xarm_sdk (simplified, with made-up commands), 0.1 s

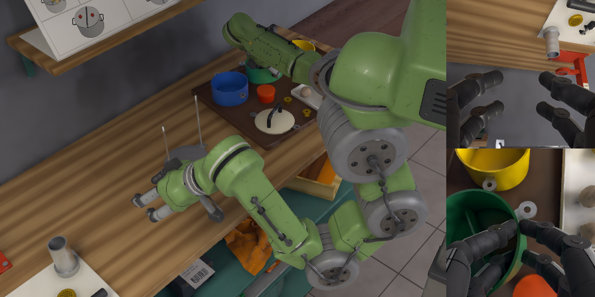R 583 -425 79, -12 -59 -80, -98 19 1, 0, tips 18 -8 146, 18 5 146, -18 6 146, -18 -7 147. L 421 321 276, 75 1 -67, -2 100 0, 35, tips 18 26 147, 18 -26 146, -18 -26 146, -18 26 146. Base. Camera -103 784 997, 45 -59 -67, -83 -56 -6
right.set_servo_cartesian([582.7, -425.5, 78.9, 179.6, -36.7, -100.5])
right.set_gripper_position(0)
right.move_thumb(18.2, -8.1, 146.1)
right.move_index(18.4, 4.8, 145.6)
right.move_middle(-18.4, 5.9, 145.7)
right.move_ring(-18.4, -7.1, 146.5)
left.set_servo_cartesian([421.3, 320.7, 276.4, -180.0, 48.3, -179.0])
left.set_gripper_position(239)
left.move_thumb(18.4, 25.8, 146.6)
left.move_index(18.4, -25.7, 146.5)
left.move_middle(-18.4, -25.7, 146.5)
left.move_ring(-18.4, 25.7, 146.5)
base.move(0.0, 0.0, 0.0)

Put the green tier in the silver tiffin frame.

right.set_servo_cartesian([582.6, -417.6, 128.5, 178.8, -34.6, -93.2])
right.move_thumb(18.2, 17.8, 130.6)
right.move_index(18.4, -29.7, 121.7)
right.move_middle(-18.4, -27.9, 121.4)
right.move_ring(-18.4, 28.3, 121.1)
left.set_servo_cartesian([420.7, 320.8, 276.6, -179.9, 48.3, -179.0])
left.set_gripper_position(243)
left.move_thumb(18.4, 26.4, 146.9)
left.move_index(18.4, -25.8, 147.0)
left.move_middle(-18.4, -25.8, 147.0)
left.move_ring(-18.4, 25.8, 147.0)
base.move(0.1, 0.1, 0.0)
